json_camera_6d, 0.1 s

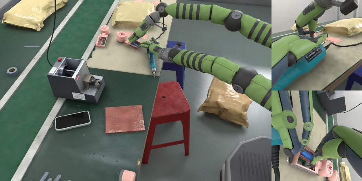R -16 -291 1547, -45 33 83, -65 52 -55, 0, tips 16 31 146, 15 54 144, 7 34 80. L 106 -200 1515, -5 20 98, 80 59 -8, 21, tips 79 -103 100, 32 -134 135, 5 -144 143. Camera 922, -2 -71 -71
{"right": {"position": [-0.016, -0.291, 1.547], "rotation": [0.615, 0.789, 0.017, -0.651, 0.519, -0.554], "gripper": 0.000, "thumb": [0.016, 0.031, 0.146], "index": [0.015, 0.054, 0.144], "middle": [0.007, 0.034, 0.080]}, "left": {"position": [0.106, -0.200, 1.515], "rotation": [0.594, -0.782, 0.188, 0.803, 0.590, -0.081], "gripper": 0.021, "thumb": [0.079, -0.103, 0.100], "index": [0.032, -0.134, 0.135], "middle": [0.005, -0.144, 0.143]}}

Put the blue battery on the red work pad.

{"right": {"position": [-0.017, -0.291, 1.546], "rotation": [0.615, 0.788, 0.017, -0.651, 0.519, -0.554], "gripper": 0.000, "thumb": [0.015, 0.042, 0.145], "index": [0.016, 0.045, 0.140], "middle": [0.007, 0.034, 0.077]}, "left": {"position": [0.109, -0.194, 1.518], "rotation": [0.583, -0.790, 0.189, 0.812, 0.574, -0.107], "gripper": 0.006, "thumb": [0.078, -0.103, 0.099], "index": [0.032, -0.134, 0.135], "middle": [0.002, -0.134, 0.147]}}
